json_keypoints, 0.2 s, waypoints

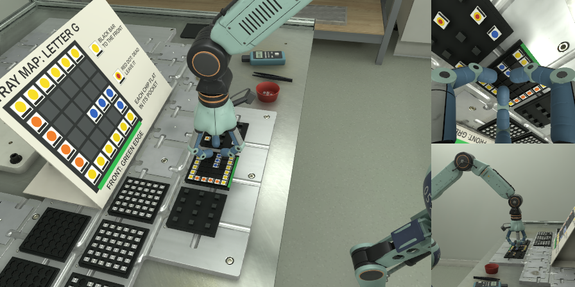R 528 -118 24, 1 0 -100, -4 100 0, 20, tips 0 -18 133, 16 9 133, -16 9 133. Base. Camera 508 445 606, 3 -71 -70, -100 1 -5
{"arm": {"points": [526.9, -118.1, 144.2, 528.8, -138.2, 24.3, 527.2, -98.1, 24.2], "thumb": [0.0, -17.7, 132.7], "index": [15.8, 9.1, 133.2], "middle": [-15.8, 9.1, 133.2]}, "base": [0.0, 0.0, 0.000]}

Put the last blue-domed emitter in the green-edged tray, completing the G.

{"arm": {"points": [500.3, -146.0, 143.1, 504.4, -166.2, 23.1, 496.9, -126.6, 23.0], "thumb": [0.0, -17.8, 132.7], "index": [15.9, 9.2, 133.1], "middle": [-15.9, 9.2, 133.1]}}
